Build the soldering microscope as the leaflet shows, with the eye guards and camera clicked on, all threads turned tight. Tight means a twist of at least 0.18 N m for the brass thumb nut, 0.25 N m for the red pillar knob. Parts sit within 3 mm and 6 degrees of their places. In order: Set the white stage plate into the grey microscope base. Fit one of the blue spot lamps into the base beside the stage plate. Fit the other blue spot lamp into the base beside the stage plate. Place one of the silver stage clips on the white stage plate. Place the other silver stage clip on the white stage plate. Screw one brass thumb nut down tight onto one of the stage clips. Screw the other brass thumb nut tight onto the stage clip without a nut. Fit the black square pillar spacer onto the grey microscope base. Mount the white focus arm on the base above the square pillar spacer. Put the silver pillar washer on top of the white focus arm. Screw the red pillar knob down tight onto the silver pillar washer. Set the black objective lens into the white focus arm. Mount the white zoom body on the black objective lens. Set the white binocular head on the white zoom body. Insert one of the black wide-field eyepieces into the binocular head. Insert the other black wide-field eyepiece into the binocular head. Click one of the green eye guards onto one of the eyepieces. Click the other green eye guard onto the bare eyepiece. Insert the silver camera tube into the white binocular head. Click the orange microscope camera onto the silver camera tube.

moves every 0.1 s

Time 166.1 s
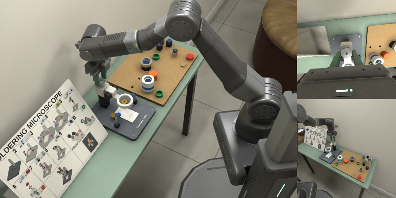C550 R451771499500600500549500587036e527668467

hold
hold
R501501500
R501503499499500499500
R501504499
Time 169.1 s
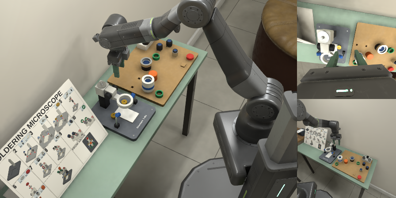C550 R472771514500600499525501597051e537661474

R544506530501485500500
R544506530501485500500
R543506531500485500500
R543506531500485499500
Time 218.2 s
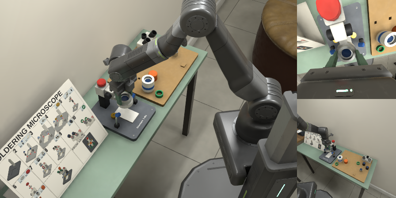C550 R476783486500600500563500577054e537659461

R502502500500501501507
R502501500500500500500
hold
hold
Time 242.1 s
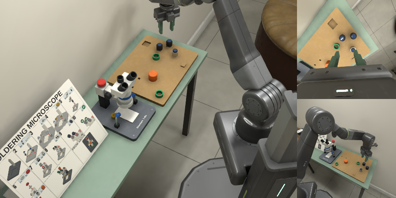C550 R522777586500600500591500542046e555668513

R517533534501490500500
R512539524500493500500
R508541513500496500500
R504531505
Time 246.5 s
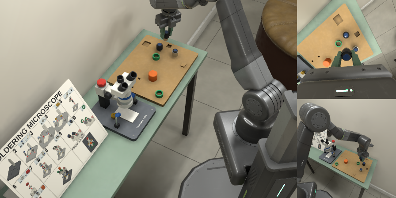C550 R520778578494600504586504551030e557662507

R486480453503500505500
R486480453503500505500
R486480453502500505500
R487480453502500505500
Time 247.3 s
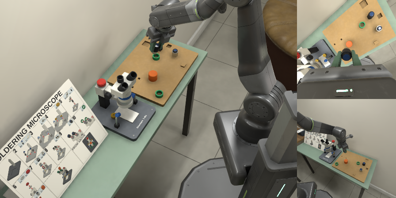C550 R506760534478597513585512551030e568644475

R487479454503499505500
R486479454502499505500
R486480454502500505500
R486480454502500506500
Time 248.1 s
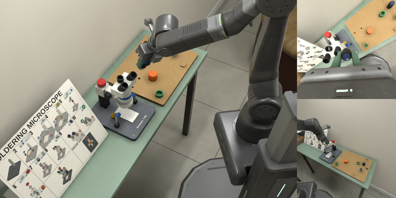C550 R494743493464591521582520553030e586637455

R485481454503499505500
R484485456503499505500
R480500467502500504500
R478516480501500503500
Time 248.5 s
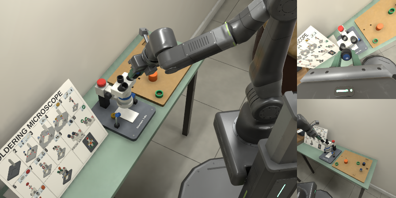C550 R486738475458587525581523554030e587637452

R482520493500500502500
R491514501
R497506503
hold
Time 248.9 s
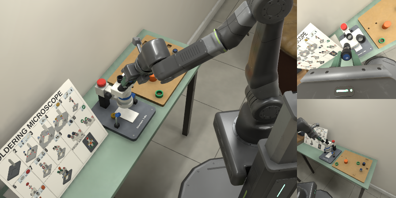C550 R481744473457587525580525554030e579638451

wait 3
R501500501
R501500502
hold
hold
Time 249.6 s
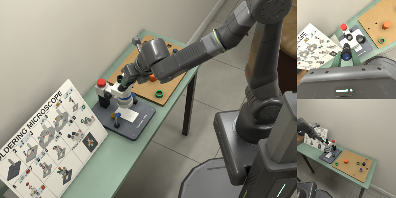C550 R481744474457587525580525554030e579638451

hold
R501501501
R501504501
R501504502
R500503502
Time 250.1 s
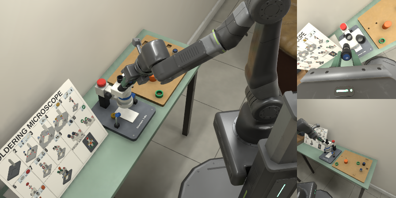C550 R481746474457587525580525554030e578639451

R499503502
R499503501
R500502501
hold
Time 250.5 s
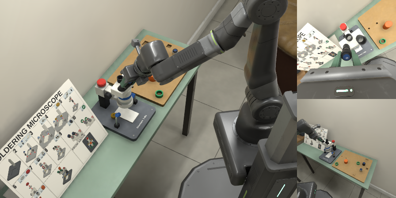C550 R480747474457587525580525554030e576639451

hold
R499503501
R497507502
R497507502
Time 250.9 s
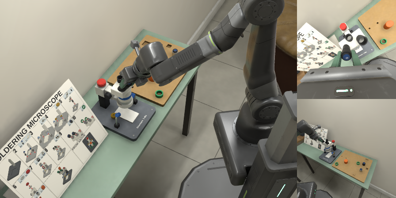C550 R479749475457587525580525554030e574640451

R498505502500499500510
R500503502500499500507
hold
hold
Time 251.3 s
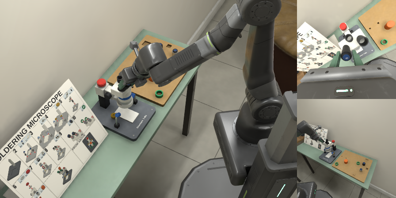C550 R478751475457587524580525555037e573640451

hold
hold
R503493498
R507486497
R514475495
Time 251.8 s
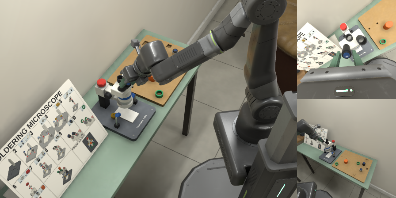C550 R480746474457587525580525555037e576639451

R520468497499500500508
R523475514499500497500
R523490534498499495500
R518505545498498494500
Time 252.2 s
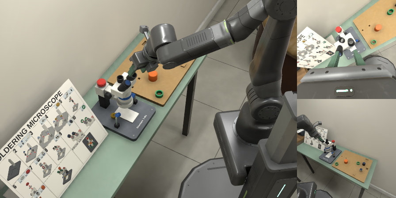C550 R489738480459589522580523555045e588637453

R514515549498498494500
R511519549498498494500
R512519550498499494500
R512519550498499494500
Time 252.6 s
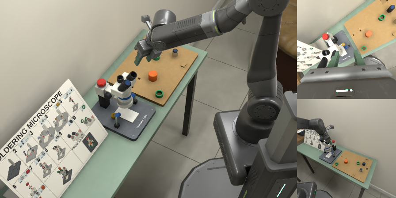C550 R494746504468593517581517557045e581638458

R513519549498498494500
R512519549498498494500
R512518549498498494500
R512518549498498494500
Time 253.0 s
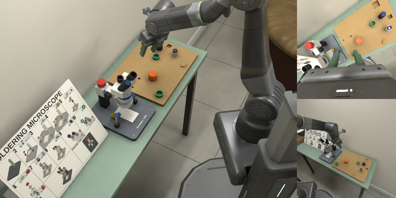C550 R499755526476596513580512559045e571642469

R513519549498498494500
R513519549498498494500
R512518549498499494500
R512517548498499495500
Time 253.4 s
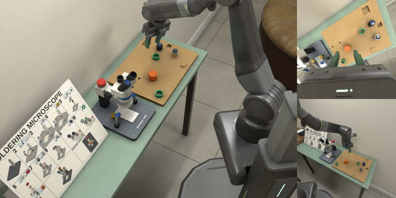C550 R504762545483598509579508561045e561649484

R513518548498498495500
R513518548498498494500
R512518548498498494500
R512519547498498495500
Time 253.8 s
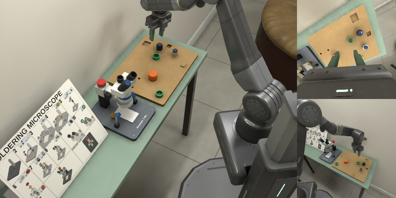C550 R509772569493600504577503563045e555659500

R512521546498498495500
R511528541498498496500
R509535534499499496500
R506540523499499497500
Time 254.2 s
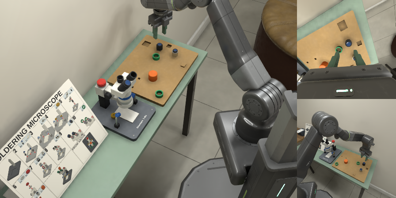C550 R513786587499600500576501565045e550674516

R504540513
R502530505
R501518501
R501507500
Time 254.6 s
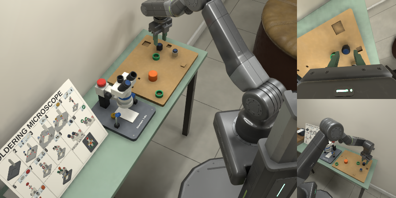C550 R514798589500600500576501565045e547683522

hold
R501499499
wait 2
R500502499500500499500
R499507498
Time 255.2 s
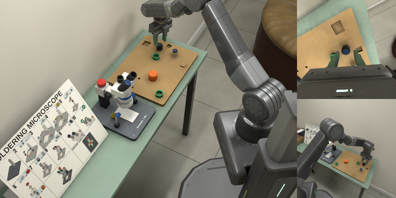C550 R514799589500600500576500565045e546684523

R499514498
R500517499
R501515499
R501510499
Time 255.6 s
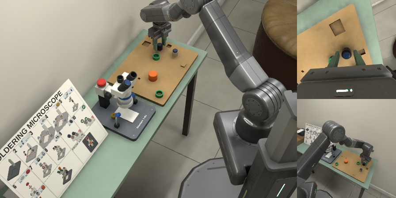C550 R513805589501600500576500565045e544688524

R501504499
hold
R501499499500500500479
hold
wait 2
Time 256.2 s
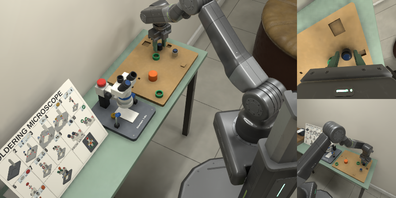C550 R513807588501600500576500565045e544688525

hold
hold
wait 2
R501499499501500500490
R501498499
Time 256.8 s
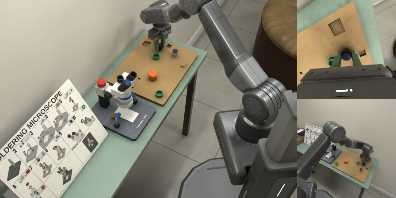C550 R513807588501600500576499565030e544688524

R500493500500500500500
R500485499
R500473497
R500462494501500501500
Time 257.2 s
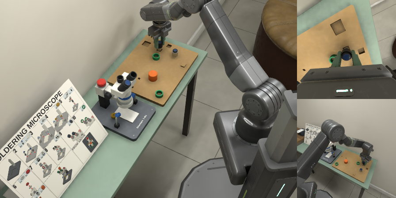C550 R513803588501600500576499565030e545684522

R499456486501500502500
R496456478501500503500
R494461469502500504500
R493468462502500505500
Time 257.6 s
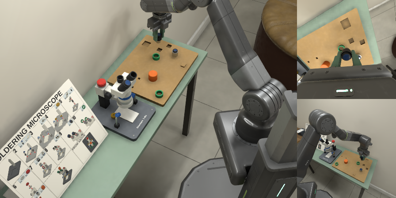C550 R511783579496600503576501565030e550670512

R492473456503500505500
R492477455503500505500
R492478454503500506500
R492478454503500506500
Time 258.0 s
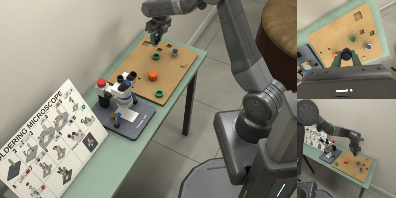C550 R507772560488599508576504565030e556656495

R491478454503500506500
R491478455503500506500
R491478455503500506500
R492478454503500506500
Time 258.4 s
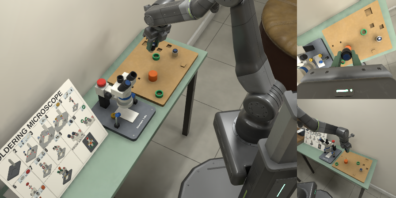C550 R503763540479597513575507565030e564647480

R492478454502500506500
R491478454502499506500
R491478455503499506500
R492478455503500506500
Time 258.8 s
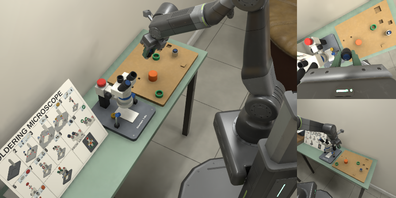C550 R499753520471594517574511566030e574641466

R492478455503500506500
R492478455503500506500
R491478455503500506500
R491480456502500506500
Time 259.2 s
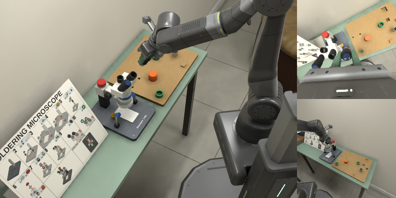C550 R495744500463590522573514567030e585637456

R488489462502500505500
R486499471502500505500
R488507485
R493510497
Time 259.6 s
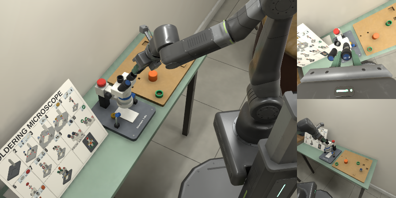C550 R489742487457587525572516567030e586637454

R497507502
hold
hold
R502501501500499501500
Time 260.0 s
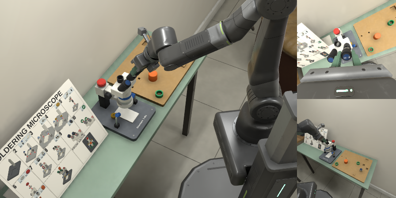C550 R488744487457587525572517567030e584637454

R502503502
R501504503
R500504502
R499503502
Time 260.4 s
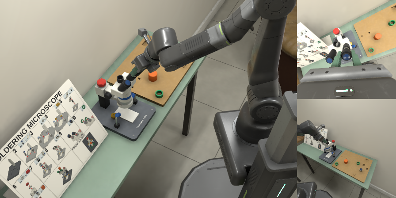C550 R488746488456587524572517568030e583638454

R499503502
R500502501
hold
hold
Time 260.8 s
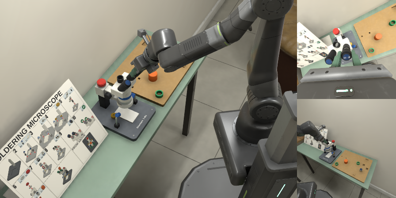C550 R488747488456587524572517568030e581638454

hold
R499503501
R498506502
R497507503
R498506502500500500510
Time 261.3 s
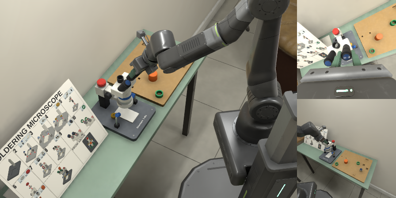C550 R487749489456587524572517568030e579638455

R499503501500500500507
hold
hold
hold
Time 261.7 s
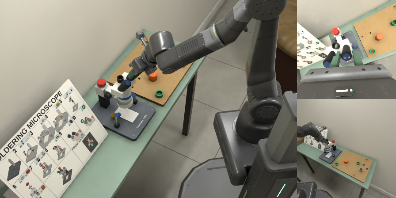C550 R486750489456587524572517568037e577639455

hold
R504494499
R508486497
R515474495
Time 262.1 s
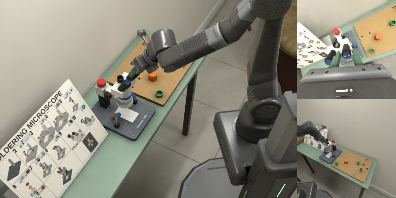C550 R488746488456587524572517568037e581638454

R520468498499500499512
R522479515498500496500
R520497534497500494500
R514513545496500493500
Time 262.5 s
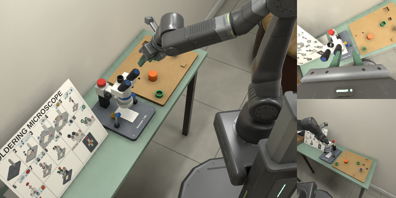C550 R497740497461590521572515567044e591636455

R510521548496500493500
R508524548496501492500
R508524548497501493500
R509524548497500493500
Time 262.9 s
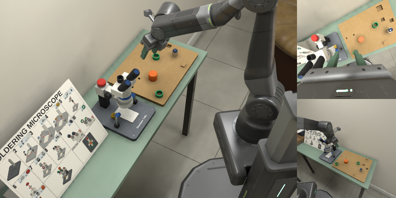C550 R500751518471595515574512566049e578639463

R509524547497500493500
R509524547497500493500
R509524547497500493500
R509523547496500493500
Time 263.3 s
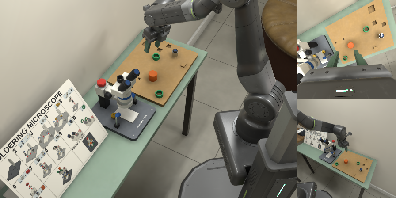C550 R503762539482598510575507566049e565646478

R509523546496500493500
R510523546497500493500
R509524546497500493500
R509527544497501493500
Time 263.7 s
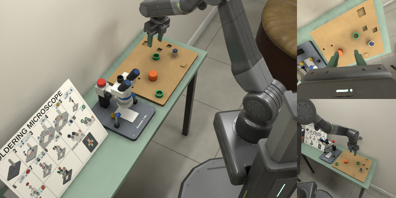C550 R507772560493600503575503566049e555656495

R508531540497501494500
R506537533498500495500
R505543524499500497500
R503546513500500498500
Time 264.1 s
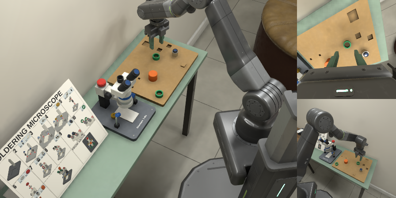C550 R509790573499600500576501565049e547671510

R502543506
R501531501
R501518499
R501507499
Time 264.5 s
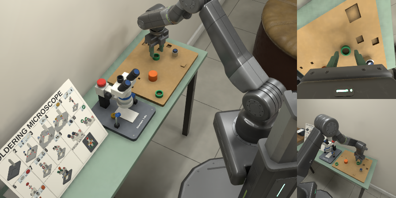C550 R509802574500600500576500565049e543679515

hold
hold
R501499499
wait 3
R501499498
hold
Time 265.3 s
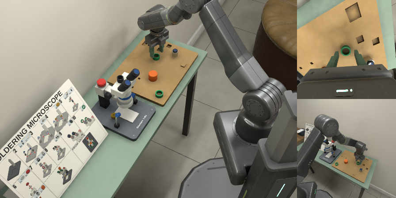C550 R509803574500600500576500565049e543680515

hold
hold
R500501499
R499504499
R499509499499500500500
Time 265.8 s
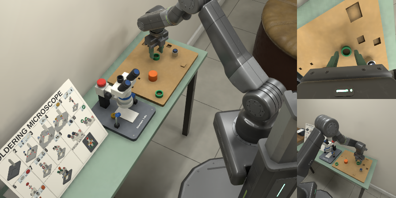C550 R509804573500600500576500565049e542680516

R500512499
R501510500
R501506500
hold
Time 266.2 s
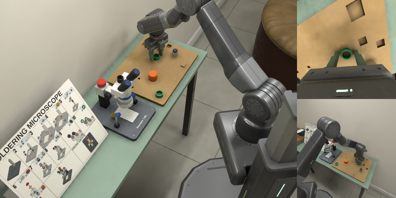C550 R509809573500600499576500565049e541683517

hold
R500499499500500500475
hold
hold
hold
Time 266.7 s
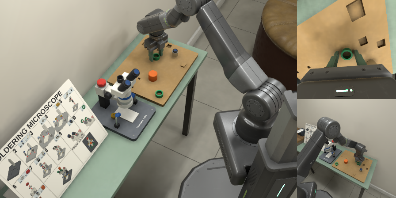C550 R509809573500600499576500565049e540684517

hold
hold
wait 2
R501492500
R501484500
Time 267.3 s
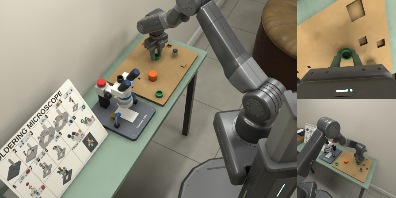C550 R509808573500600499576500565034e541683517

R501472499
R501461498
R500452494501500501500
R499450489
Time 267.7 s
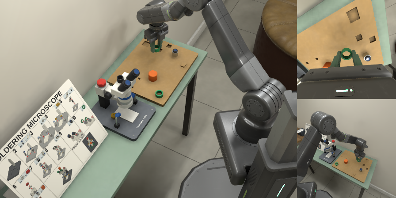C550 R509792573499600500576500565034e546673511

R498453480501500502500
R496458472502500504500
R494464463502500505500
R493471458502500505500
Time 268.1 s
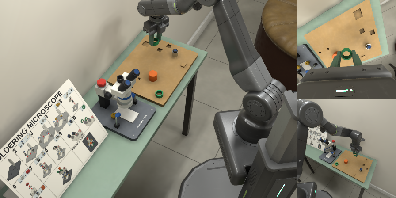C550 R506773561494600503576503565034e553659498

R492475455503499505500
R492476454503499506500
R492476453503500506500
R492477454503500506500
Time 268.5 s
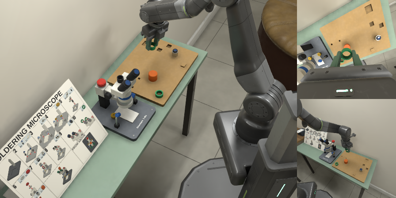C550 R503763541486599508575506566034e561649482

R492477454503500506500
R493477454503500506500
R493476454503500506500
R492476454502500506500
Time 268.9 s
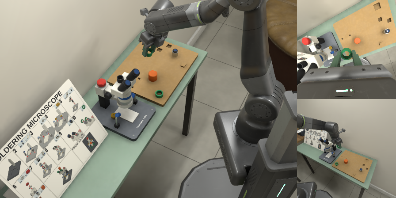C550 R499753521477596513575509566034e572641467

R492477454502500506500
R492477454503500506500
R492476454503499506500
R492476454503499506500
